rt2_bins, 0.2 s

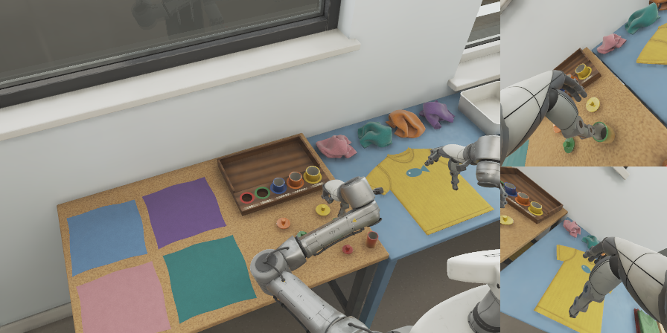R 548 -331 207, 0 0 -100, 100 0 0, 104, tips 9 -10 133, 25 112 135, 7 113 135, -11 113 131. L 638 0 102, 1 0 -100, -100 0 -1, 63, tips 12 -11 134, 26 -90 136, 7 -90 135, -11 -44 71. Base. Camera -161 619 1338, 64 -25 -73, -38 -93 -2

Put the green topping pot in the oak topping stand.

0 128 128 128 128 128 128 0 128 128 128 128 128 128 128 128 128 128 128 128 111 130 119 128 128 128 101 128 128 128 128 128 128 128 128 128 128 128 128 128 128 128
